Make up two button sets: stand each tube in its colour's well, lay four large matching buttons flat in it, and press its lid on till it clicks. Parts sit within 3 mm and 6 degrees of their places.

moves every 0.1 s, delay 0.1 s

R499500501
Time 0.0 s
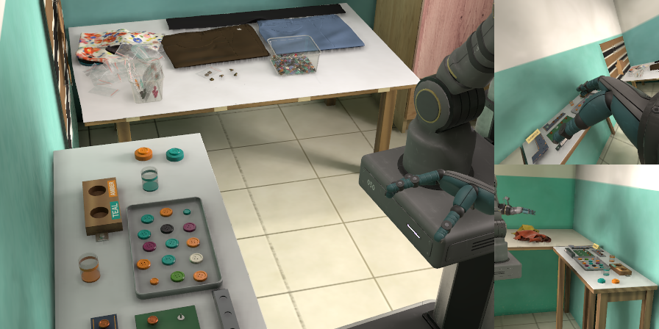C535 R564651433416527453448483584081t513490603i518589604m503590605e613603499

B505499500
B518495500
B532491500
B540488500
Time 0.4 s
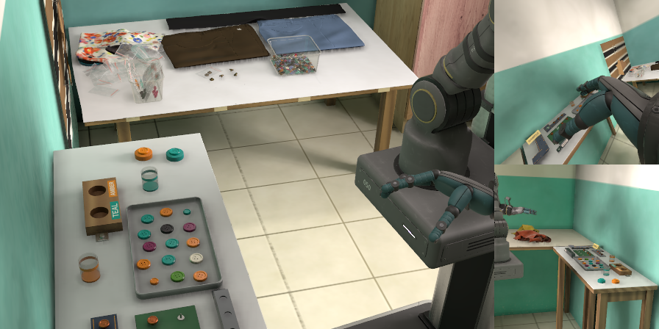C535 R557651432416527453448483584081t513490603i518589604m503590605e606603499

B537489500
B525493500
hold
hold
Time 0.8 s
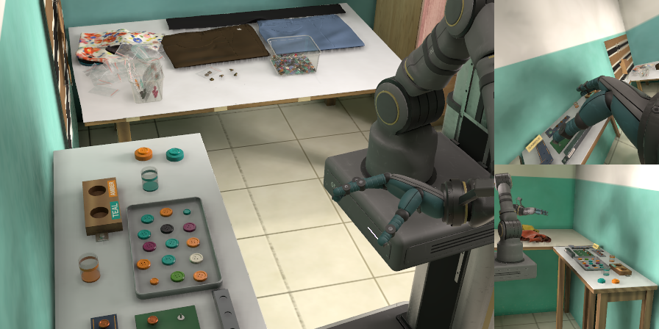C535 R545651431416527453448483584081t513490603i518589604m503590605e594603497

R502498501
hold
hold
hold
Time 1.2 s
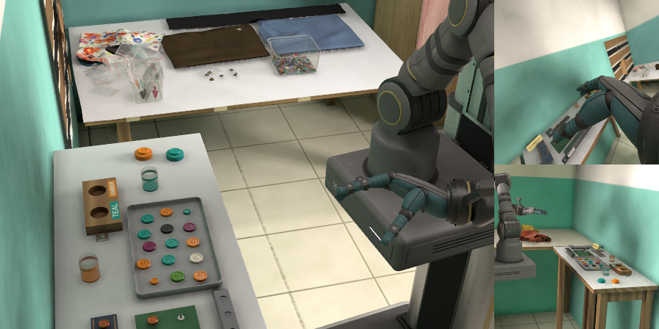C535 R546651431416527453448483584081t513490603i518589604m503590605e595603497

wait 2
R494499500498500500500
R487497500495500500500
R476494500491500500500
R464491500488501500500
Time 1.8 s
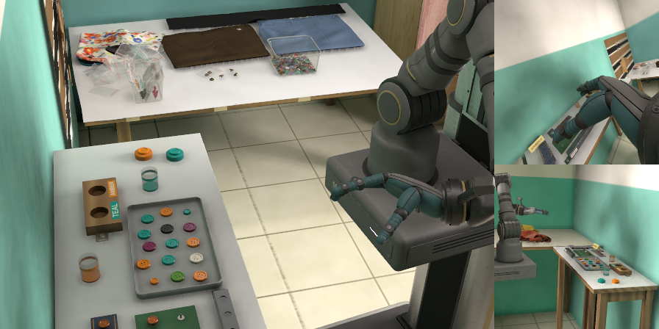C535 R540649430416523451448490585081t513490603i518589604m503590605e594603498

R452489502484501501500e482495503
R442486505480501501500e478494505
R433483510476501502500e475493509
R426481517473501502500e475493513
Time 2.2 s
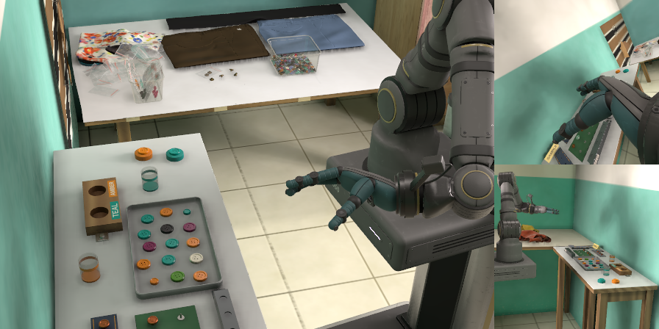C535 R518643432415508448449512586081t513490603i518589604m503590605e586600500

R419479526471501503500e475492517
R415477537470501503500e476491521
R414476550469501503500e478491526
R416477562468501502500e481492530
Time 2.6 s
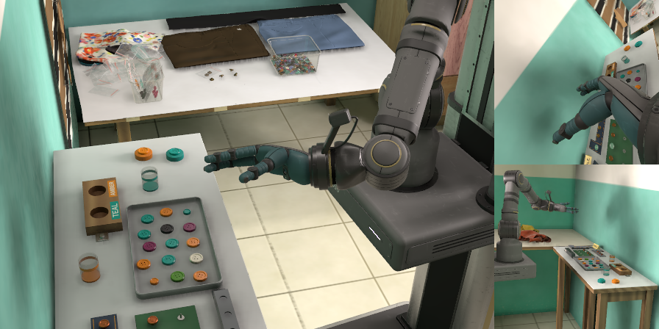C535 R487634447414485451450542576081t513490603i518589604m503590605e577597507

R421478575468502501500e485493533
R428481587468503500500e491494535
R438484597469504500500
R451490597475501497500
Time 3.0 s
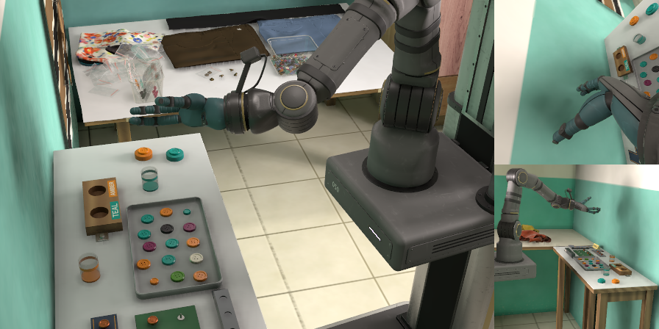C535 R461627479413467464452568555081t513490603i518589604m503590605e573595519

R466501581490493491500
R480511556509483486500
R490516531527476486500e508499514
R496517517539474489500
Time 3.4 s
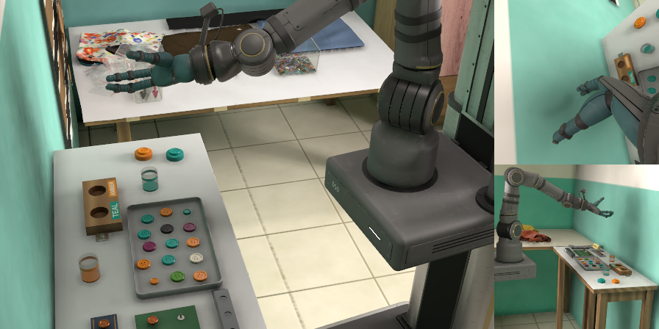C535 R454630497417482447452570552081t513490603i518589604m503590605e576594529

R500519516545476491500
R503521521545479491500
R505523531544483489500
R507523540543486487500
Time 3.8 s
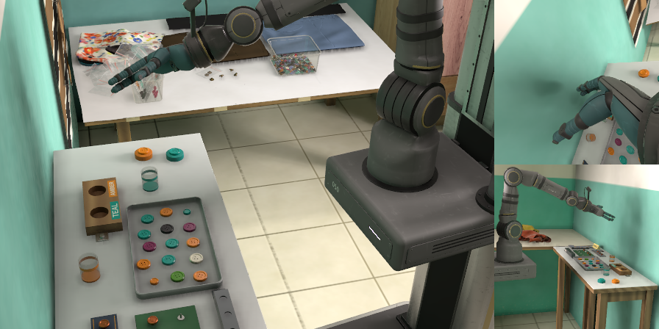C535 R456639505436528429441542569081t513490603i518589604m503590605e577594529

R508522547540490487500
R510518550537493487500
R510515550533495487500
R510510547529497488500
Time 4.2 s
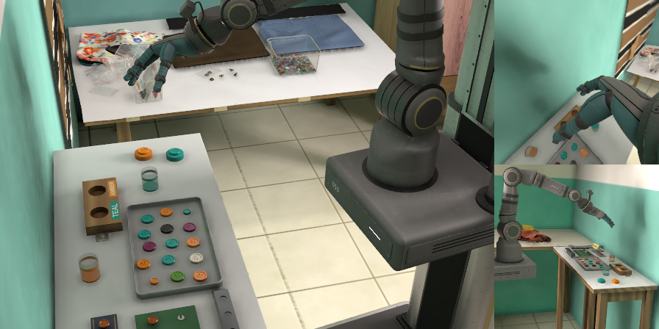C535 R461648526454573450438513577081t513490603i518589604m503590605e577594530

R509507542524499490500
R508504535519500492500
R506502527514500494500
R504501517509500496500
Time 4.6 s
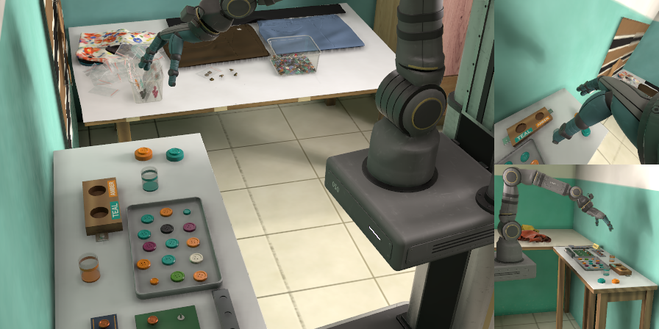C535 R464650539462587469438501578081t513490603i518589604m503590605e577594530

hold
hold
hold
hold
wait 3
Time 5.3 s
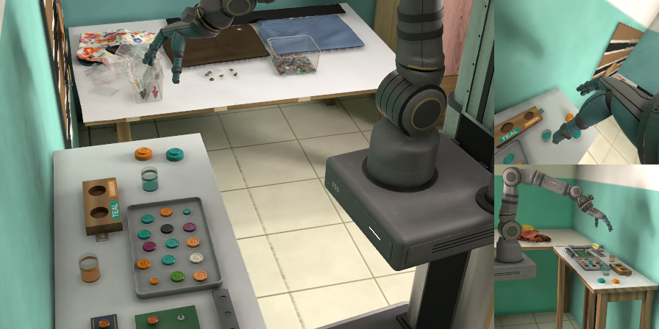C535 R464650540463588470438500579081t513490603i518589604m503590605e577594530

hold
R500501500
R500506500e500506502
R499512500e500513502
R499519500e500520501
R499525501e499523500
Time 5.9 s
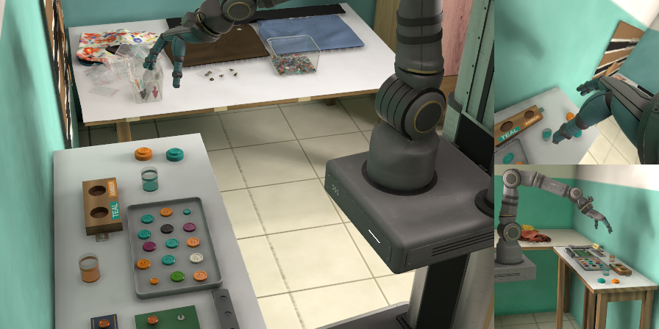C535 R464655540463588470438500579081t513490603i518589604m503590605e577598530

R500531500e499524499
R500529500e499524499
R500525500e500524500
R499523500e500524500
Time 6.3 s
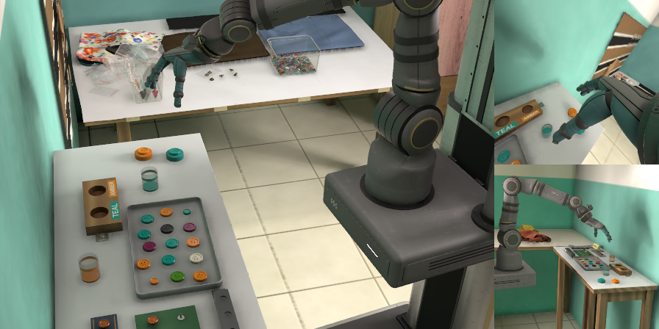C535 R465666540463588470438500579081t513490603i518589604m503590605e576607530

R499523500e500524500
R499524500e500524500
R500524500e500524500
R500524500e500524500
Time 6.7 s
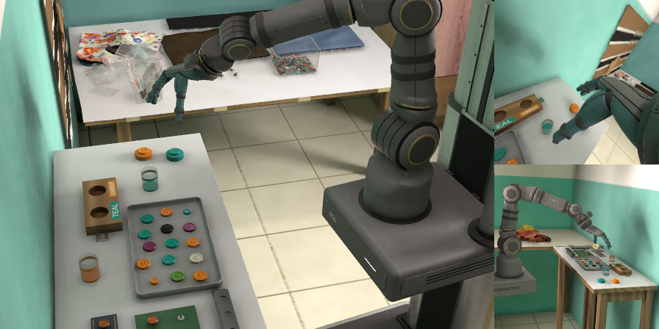C535 R465675540463588470438500579081t513490603i518589604m503590605e576616530

R499523501e500524500
R499523500e500524500
R499523500e500524500
R500523500e500524500
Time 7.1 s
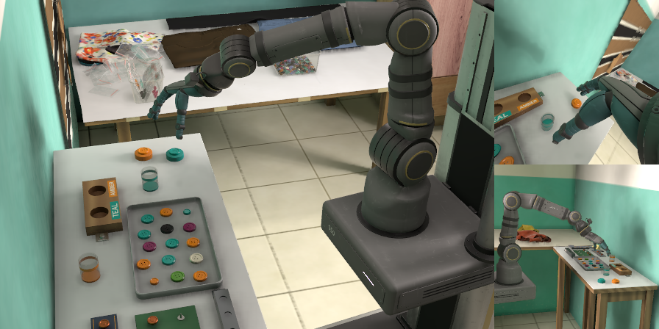C535 R464683540463588470438500579081t513490603i518589604m503590605e576625530

R500523500e500524500
R500521500e501524501
R499516500e501522501
R499508500e501514501
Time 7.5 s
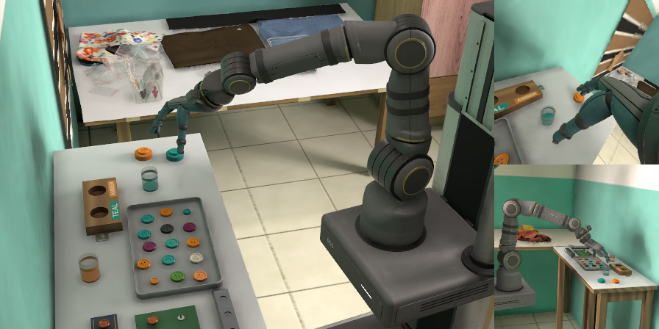C535 R464691540463588470438500579081t513490603i518589604m503590605e577634530

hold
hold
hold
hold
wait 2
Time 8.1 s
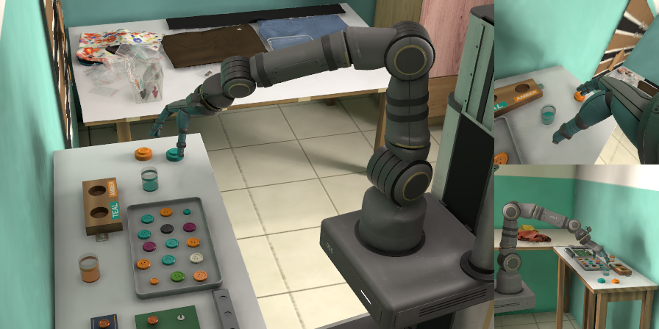C535 R464691540463588470438500579081t513490603i518589604m503590605e577636530

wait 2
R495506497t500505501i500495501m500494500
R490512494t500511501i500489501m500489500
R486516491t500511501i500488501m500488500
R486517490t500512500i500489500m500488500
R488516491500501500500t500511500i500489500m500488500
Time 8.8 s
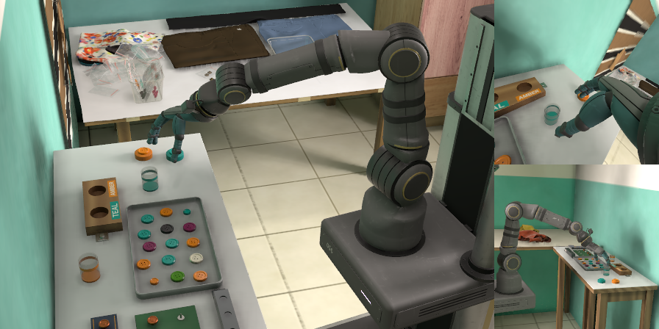C535 R460696537463588470438500579062t513502605i518576606m503577605e572636528

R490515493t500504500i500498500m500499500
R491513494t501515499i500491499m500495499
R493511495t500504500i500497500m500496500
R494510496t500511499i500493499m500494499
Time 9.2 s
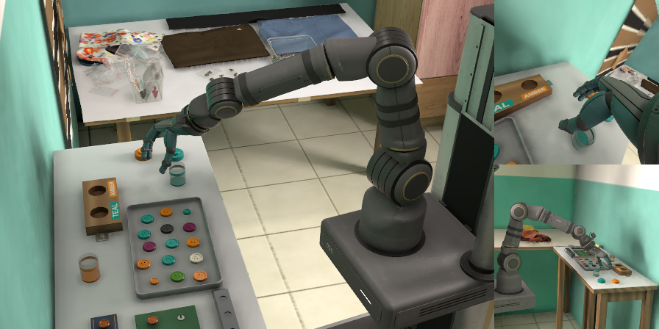C535 R457701535463588471439500579045t513512604i518568605m503571605e567637525

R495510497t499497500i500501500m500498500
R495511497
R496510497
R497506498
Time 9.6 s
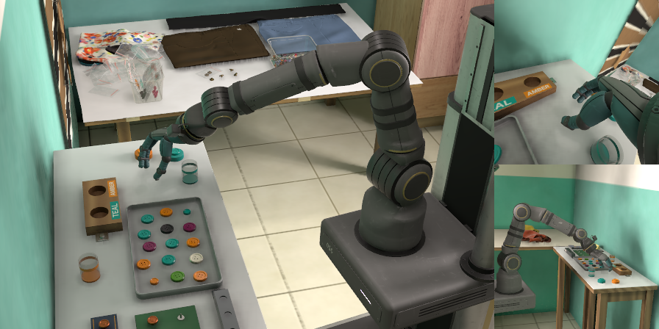C535 R455705533462588471439500579043t512512604i518567605m504567605e564638523

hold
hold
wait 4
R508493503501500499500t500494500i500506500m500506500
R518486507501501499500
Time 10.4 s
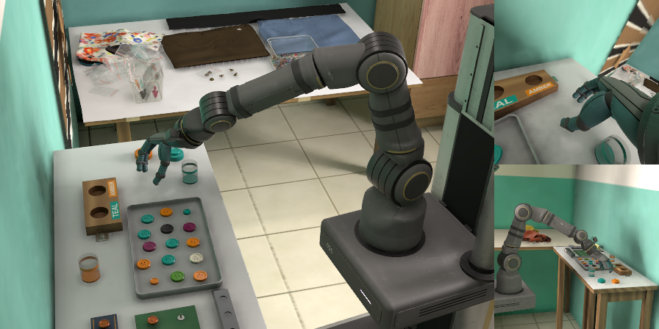C535 R455706533462588471439500579044t512511604i518568605m504568605e564638523

R531480512501503499500i500504500
R540479516500504499500
R545479518501504499500
R544481518501503498500
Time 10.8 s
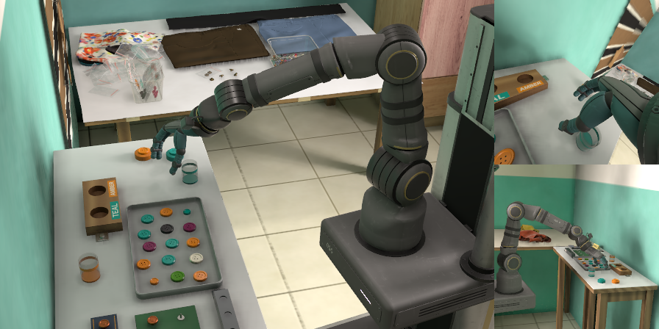C535 R469698539462589473442500582055t512506604i518573605m503573605e580635532

R536485515501503498500
R526489510
R514494506
hold
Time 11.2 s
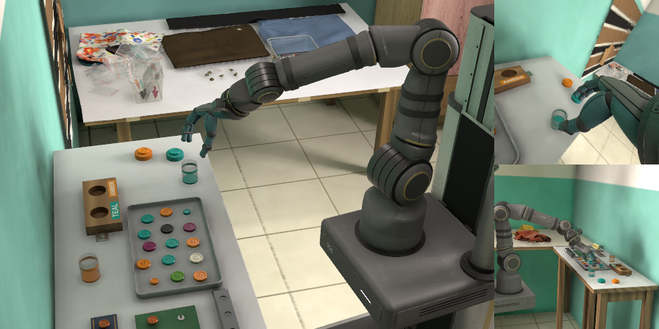C535 R480693543463589475444500583055t512506604i518573605m503573605e591637538

hold
hold
hold
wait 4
R495511497t501505500i500495500m500495500
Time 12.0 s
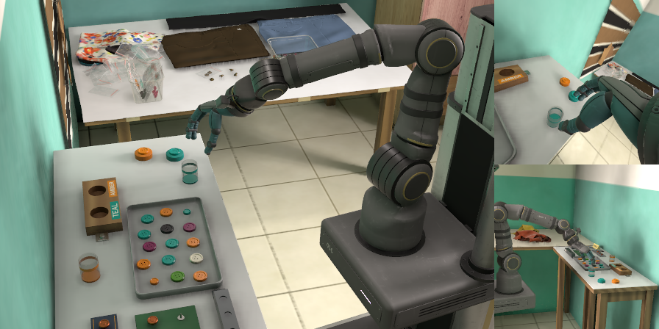C535 R481693543463590475444500583055t512506604i518573605m503573605e591637538

R491521494
R489526492m500495500
R490523493t500508500i500495500m500498500
R491520494t500501500i500499500
